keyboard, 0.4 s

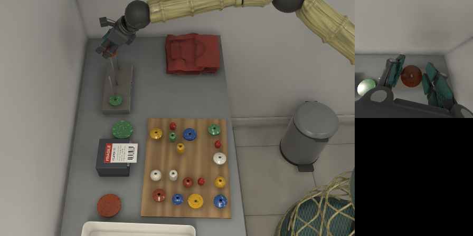R -266 972 947, -59 79 18, 28 -1 96, 52. Base. Camera 1234, -1 84 55, 100 1 0

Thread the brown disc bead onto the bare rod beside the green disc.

> f21 s1 x6
